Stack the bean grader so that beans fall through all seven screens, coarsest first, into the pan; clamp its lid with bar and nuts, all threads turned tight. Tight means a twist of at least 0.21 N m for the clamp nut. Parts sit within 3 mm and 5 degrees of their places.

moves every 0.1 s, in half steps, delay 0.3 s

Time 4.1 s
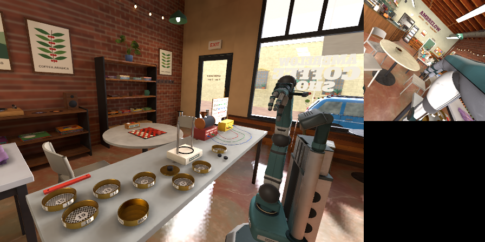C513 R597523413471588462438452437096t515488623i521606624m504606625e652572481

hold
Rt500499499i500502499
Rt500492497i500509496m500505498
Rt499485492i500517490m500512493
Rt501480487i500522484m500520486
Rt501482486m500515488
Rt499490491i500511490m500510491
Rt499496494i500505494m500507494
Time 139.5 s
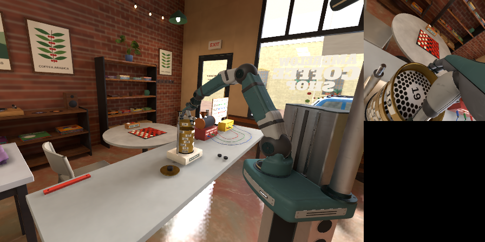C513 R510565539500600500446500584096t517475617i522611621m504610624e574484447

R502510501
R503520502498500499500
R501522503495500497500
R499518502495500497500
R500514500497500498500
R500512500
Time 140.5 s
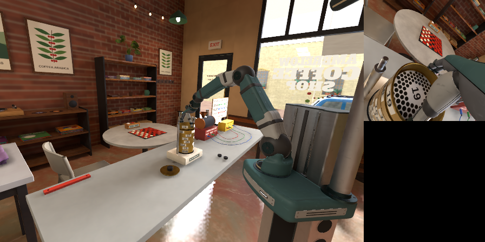C513 R510571540502600497446503584096t517475617i522611621m504610624e572486449

R501506498507500504500
R502504497507500504500
R502504497507500504500
R502504497
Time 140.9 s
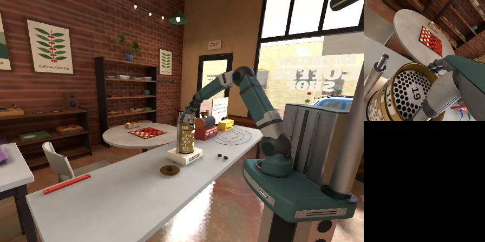C513 R510573540501600499446502584096t517475617i522611621m504610624e572486449

R501504498502500501500
hold
hold
Rt501511505i499479505m501487502
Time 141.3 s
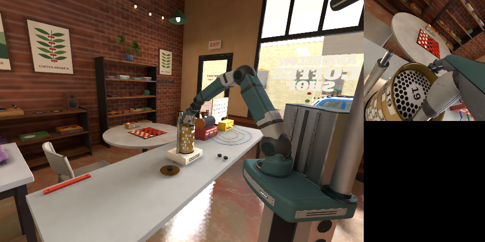C513 R510574540499600503446497584096t517475617i522611621m504610624e573485448

Rt498503501i500493502m500495501
Rt500499499i500501499m500501499
Rt498498498i500503498m500503498
Rt499495496i500504497m500504497
Rt500490490i499514489m500518486
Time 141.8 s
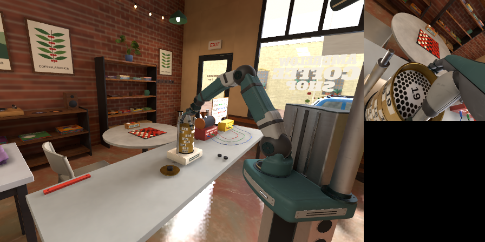C513 R510574540498600503446497584096t518474616i522612620m504610624e573485448

Rt497489486i499517486m500517486
Rt498494491i499512490m500511490
Rt498499498i500505496m500505495
hold
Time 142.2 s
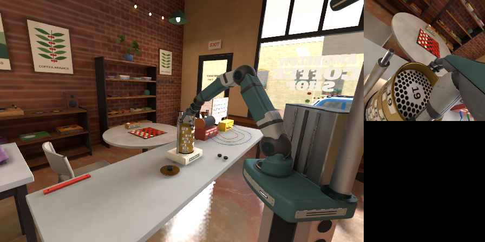C513 R510574540498600503446497584096t517468612i522618616m504617619e573485448

Rt501500501
hold
hold
R508470495498502499500t500508507i500488510m500488510
R518444485495502497500t500512510
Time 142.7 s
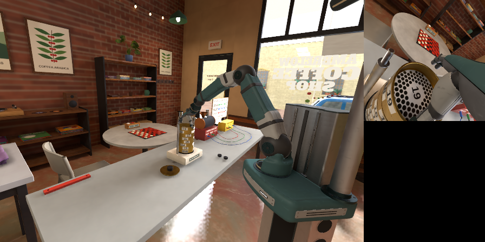C513 R510574540498600503446497584096t515463606i521630607m504630608e573485448

R546442462497504498500i500487510m500488510
R568466440497504498500t501508506i500487508m500488508
R571484419t501506504i500487508m500488508
R556492405i500488507m500487506
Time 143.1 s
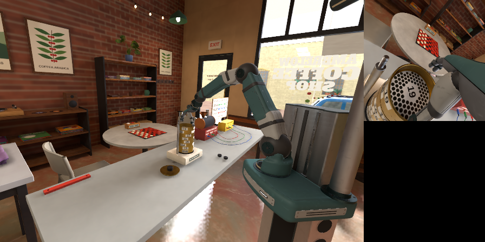C513 R513567538499600501447499585096t515471613i521620615m504621617e574483446

R526498397498494499500t500504502i500488504m500487503
R497500391498486499500t500505502i500487502m500487500
R472506390498480499500t500508504i500488501m500488500
R457514396498478499500t500509504m500488500
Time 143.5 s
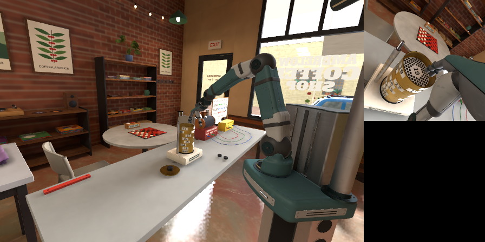C513 R525563521499600501448499586096t516479619i521607624m504607625e584475431

R443534408498476499500t500511504i500492499m500488500
R432554423498476499500t500511502i500491499m500495500
R425574446498480499500t500508501i500497500m500495500
R425584465499484502500t500513500i500496500m500497500
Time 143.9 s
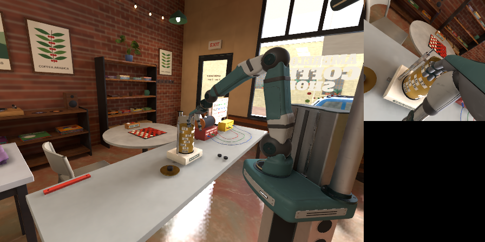C513 R518566498500600501435499576085t515489623i521591626m504589625e590472418

R424590476499486502500t500512500
R424592479499486502500t500512500
R426594480500486500500i500494500m500497500
R428594481499488502500i500499500m500499500
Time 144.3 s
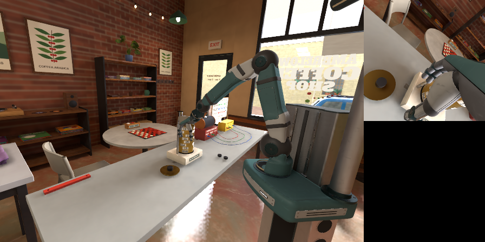C513 R506580490500600500427500568068t516501624i521585626m504584625e582473424

R434598482501490503500t500507500i500496500m500498500
R444600485501492503500t499500500i500503500m500501500
R464590490502494501500i500502500
R482572494t500497500
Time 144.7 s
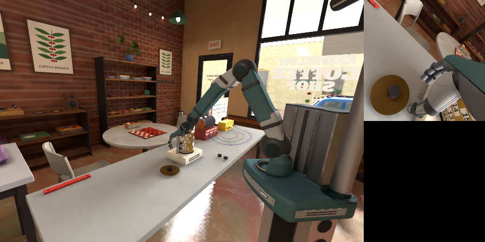C513 R492599487501600500421501562056t516510624i521581625m504582625e566481434

R494544494
hold
R499502497500500500500
R500500500
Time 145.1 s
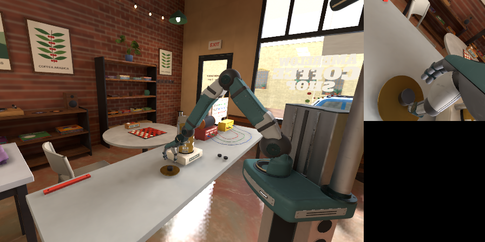C513 R485616486500600500419500559057t515510624i521583625m504583625e553492441

hold
hold
hold
R500522500t500504500i500496500m500496500
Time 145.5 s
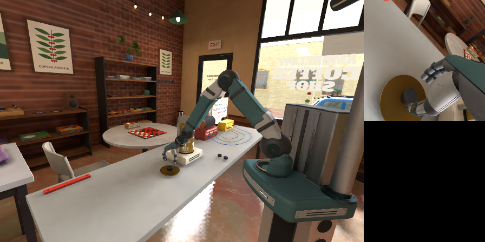C513 R485617485500600500419500559057t515510624i521583625m504583625e552492441

R502546501t500507500m500498500
R502556501t500504500i500497500m500497500
R502548501t500508499i500495499m500497499
R501528498t500499500i500499500m500499500
R500510500i500501500
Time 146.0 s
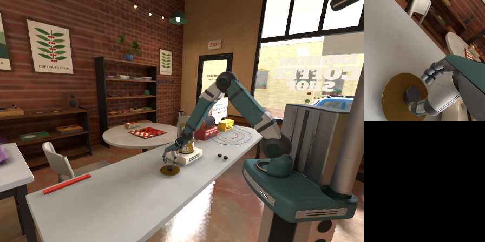C513 R486623485500600500419500559051t515514624i521580625m505581625e549496444

hold
Ri500501500
hold
hold
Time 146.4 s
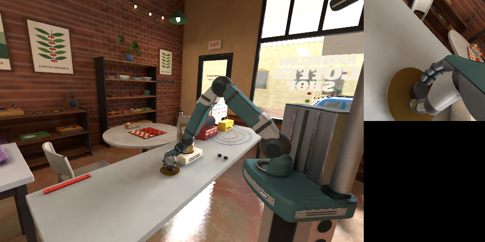C513 R486628486500600500419500559050t515514624i521579625m505580625e547499445

Rt500505500i500495500m500495500
hold
Rt500505500i500495500
Rt500504500i500495500m500495500
Rt500504500i500495500m500495500
Rt500504500i500495500
Rt500499500i500495500m500495500
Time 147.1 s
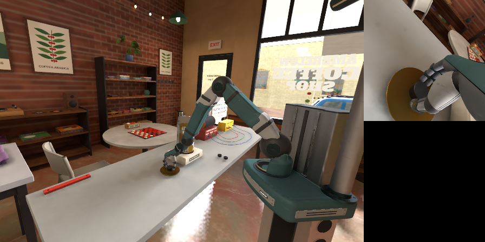C513 R486628486500600500419500559041t515519624i521575625m505575625e547499445

Ri501500500m500495500
Ri500501500
Rt500503500i500499500m499500500
Rt501514497i499491498m500498499
